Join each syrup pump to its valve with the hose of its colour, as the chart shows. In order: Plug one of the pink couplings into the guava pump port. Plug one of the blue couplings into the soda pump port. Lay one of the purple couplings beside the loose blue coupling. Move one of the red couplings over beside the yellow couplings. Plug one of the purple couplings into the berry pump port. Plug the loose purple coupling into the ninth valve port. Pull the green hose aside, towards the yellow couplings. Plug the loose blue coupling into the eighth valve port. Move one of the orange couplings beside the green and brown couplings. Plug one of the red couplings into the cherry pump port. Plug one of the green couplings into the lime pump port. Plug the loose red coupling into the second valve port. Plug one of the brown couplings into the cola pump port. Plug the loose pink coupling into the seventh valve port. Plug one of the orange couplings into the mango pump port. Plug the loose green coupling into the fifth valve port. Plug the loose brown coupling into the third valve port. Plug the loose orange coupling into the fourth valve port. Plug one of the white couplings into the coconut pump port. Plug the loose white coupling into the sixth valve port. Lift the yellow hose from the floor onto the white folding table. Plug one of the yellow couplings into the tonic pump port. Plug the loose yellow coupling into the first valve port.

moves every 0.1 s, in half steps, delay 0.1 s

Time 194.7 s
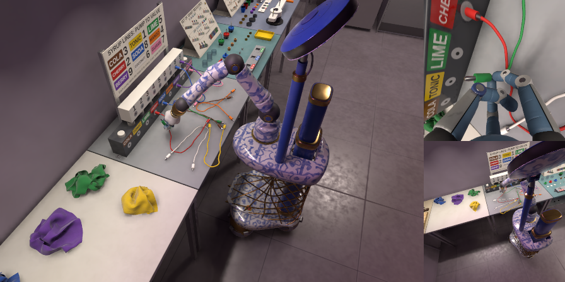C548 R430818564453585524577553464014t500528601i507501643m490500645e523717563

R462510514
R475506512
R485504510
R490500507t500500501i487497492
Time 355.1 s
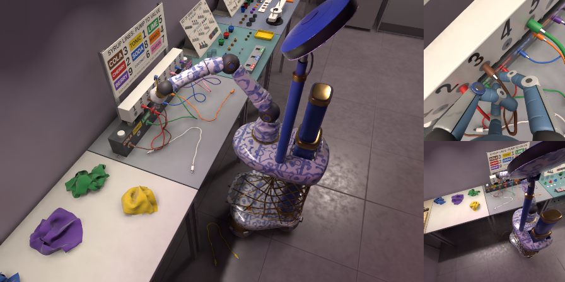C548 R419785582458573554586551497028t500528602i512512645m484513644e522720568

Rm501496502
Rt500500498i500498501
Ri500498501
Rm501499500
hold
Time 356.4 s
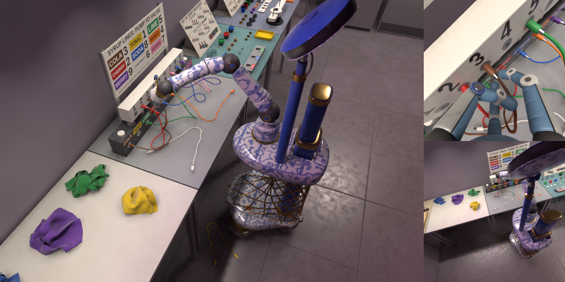C548 R419783581458573554586551497026t500529602i515509647m485509646e522719568

R548466493497510500500
R564472505496520502500
R580486525493532504500
R594500543490540505500
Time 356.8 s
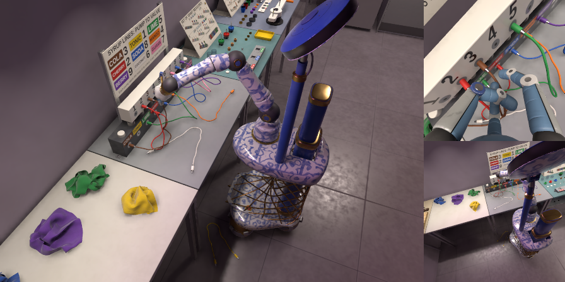C548 R429777580462574556585552490026t500528602i515509647m485509646e530713566

R603518566489550506500
R606530580488558508500
R609538585489562509500
R611540587490562510500
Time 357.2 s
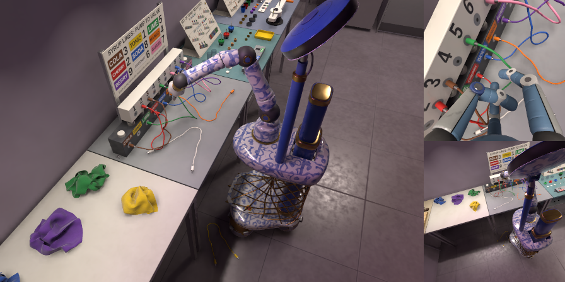C548 R453781594480577561570555455026t500529602i515509647m485509646e543706565

R611540587492562512500
R611540587493564513500
R611540587493564513500
R611538587495562514500
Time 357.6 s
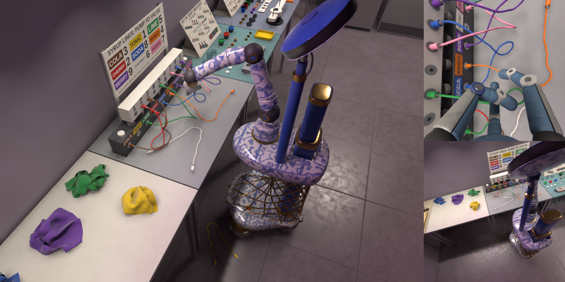C548 R474788610497579562543557430026t500528602i515509647m485509646e549704565

R613538586498562514500
R612538585501562514500
R611540584503562514500e511502529
R608540581505560513500
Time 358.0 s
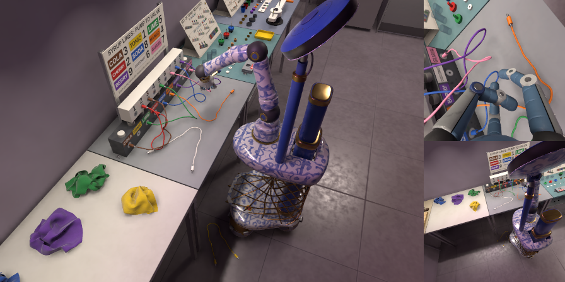C548 R498797628515581557501558418026t500528602i515509647m485509646e553703568

R597544572505554513500
R583550561505546510500
R564554546504534507500
R548558536504526504500
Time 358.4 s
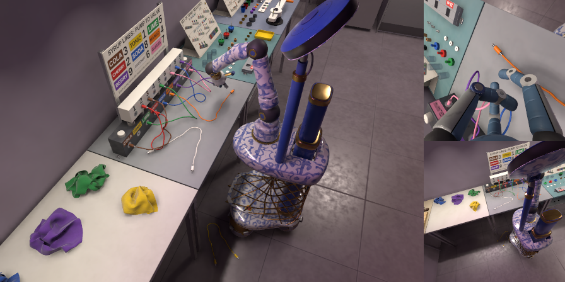C548 R519806643529581551465558427026t500529602i515509647m485509646e554705575

R529558522503514503500
R515556514501506501500
R507546507
R503534506
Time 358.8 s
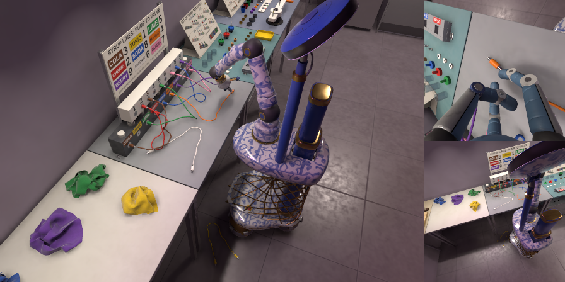C548 R526819648533581548454559433026t500528602i515509647m485509646e549709583

R501522501
R501514501
hold
R500502500
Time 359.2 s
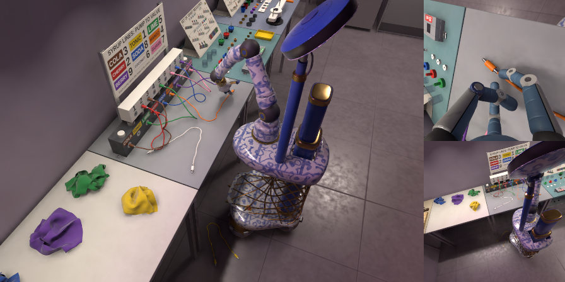C548 R527824649533581548454559433026t500529602i515509647m485509646e546711586

hold
hold
R502502504
R505508510500502500500
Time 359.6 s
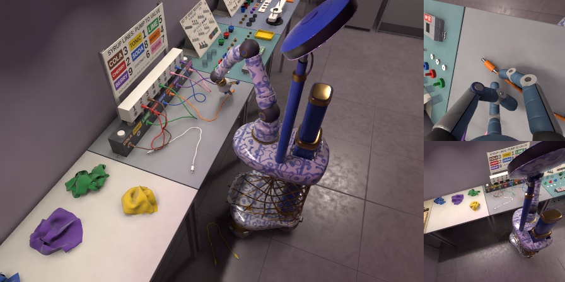C548 R527825649533581548454559433026t500528602i515509647m485509646e546711586

R508514515
R511520518500504500500
R509522514
R506520508
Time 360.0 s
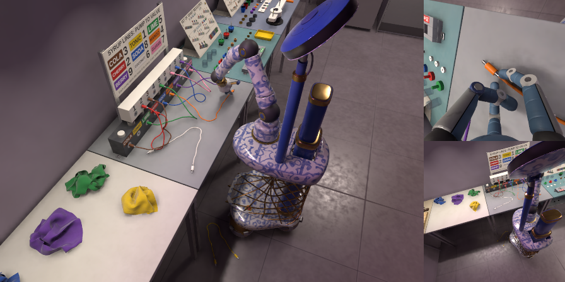C548 R528827652534581548453559434026t500529602i515509647m485509646e545713589

R502516504
R500510503
hold
Ri500502500m498500501
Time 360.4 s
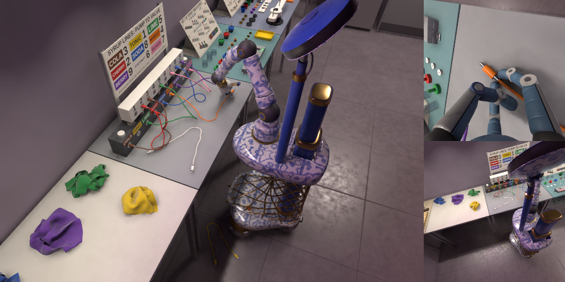C548 R529831653535581548453559434025t500528602i515507646m486508646e544715591

Ri500504500m498501502
Ri500505501m497502503
Ri491498500m508496500
Ri486495495m514494495
Ri488495495
Ri490497495
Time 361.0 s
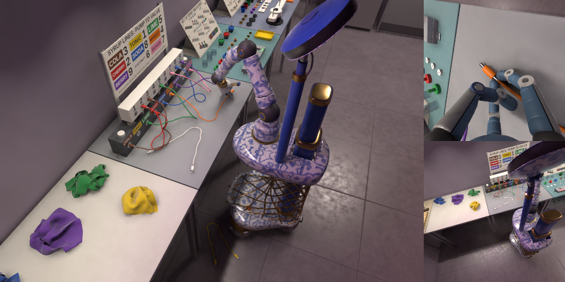C548 R529831653534581548453559434019t500528602i510506646m489505647e543715591

R501500499m510498495
Ri491499496
Rt500500499
Rt500499498
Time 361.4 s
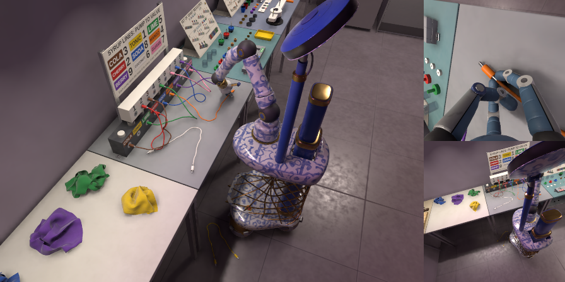C548 R529831653534581548453559434017t500528602i510505646m490503646e543715591

hold
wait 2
R500490500
R500476500
R497458494500496500500
